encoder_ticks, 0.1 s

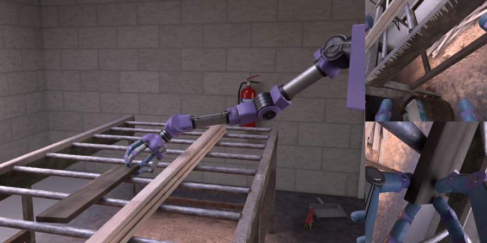R joints 24 43 48 71 -39 27, 718 -759 831, 76 -17 -63, 29 -78 55, 41, tips 0 -35 178, 27 5 175, 4 26 174, -25 1 174. L joints -2 38 94 105 -51 42, 649 333 901, 70 -59 -40, -65 -76 -2, 195, tips 0 110 179, 110 0 179, 0 -110 179, -110 0 179. Camera 1336 736 1323, -50 -85 -18, -86 51 -1
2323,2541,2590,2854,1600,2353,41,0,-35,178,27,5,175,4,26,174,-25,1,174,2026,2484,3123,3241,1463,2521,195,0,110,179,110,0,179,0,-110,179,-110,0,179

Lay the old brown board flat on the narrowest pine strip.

2245,2596,2660,2952,1578,2339,22,0,-24,173,19,-1,172,0,19,171,-18,0,170,2026,2483,3123,3240,1463,2522,195,0,110,179,110,0,179,0,-110,179,-110,0,179
